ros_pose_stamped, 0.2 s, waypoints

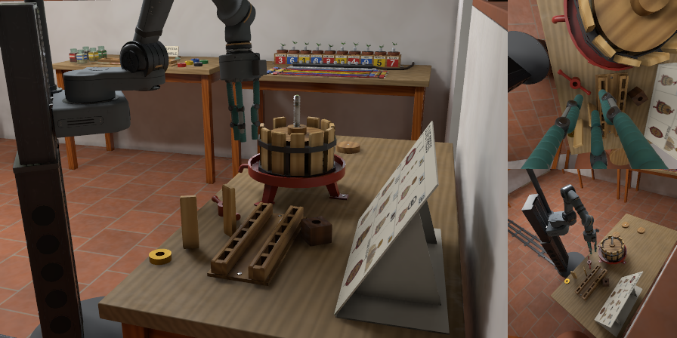R 406 -328 207, 0 -16 -99, 100 3 -1, 36. Base. Camera 12 -1556 556, 30 90 -32, 95 -33 -2
pose: {position: {x: 0.4059, y: -0.3278, z: 0.2072}, orientation: {x: 0.692, y: 0.717, z: -0.058, w: 0.054}}
gripper: {position: 0.0361}
base: {forward: 0.0000, left: 0.0000, turn_left: 0.000}

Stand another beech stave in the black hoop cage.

pose: {position: {x: 0.3352, y: -0.4409, z: 0.1572}, orientation: {x: 0.603, y: 0.794, z: 0.043, w: -0.063}}
base: {forward: -0.0001, left: 0.0001, turn_left: 0.000}
